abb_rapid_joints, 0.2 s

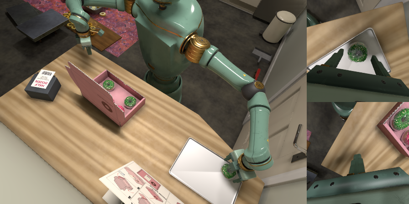R joints 101 50 -75 120 141 -128 144, 452 -205 115, -1 0 -100, 46 89 0, 0. L joints 114 96 -99 68 124 -109 -24, 345 717 51, 0 0 -100, 52 86 0, 84. Torso joints 208. Base. Camera 766 557 873, -41 -33 -85, -73 68 8
T_ROB_R: MoveAbsJ [101.1,49.7,-74.6,120.1,140.7,-128.0,143.7], vmax, fine, tool0;
T_ROB_R: g_MoveTo 0.0;
T_ROB_L: MoveAbsJ [114.0,96.3,-99.0,68.0,124.2,-109.4,-24.1], vmax, fine, tool0;
T_ROB_L: g_MoveTo 83.5;
Set_torso [208.1];
Set_base [0.0,0.0,0.0];

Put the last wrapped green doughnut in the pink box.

T_ROB_L: MoveAbsJ [111.5,96.4,-102.3,68.0,123.1,-101.8,-27.8], vmax, fine, tool0;
Set_base [0.0,0.2,0.0];
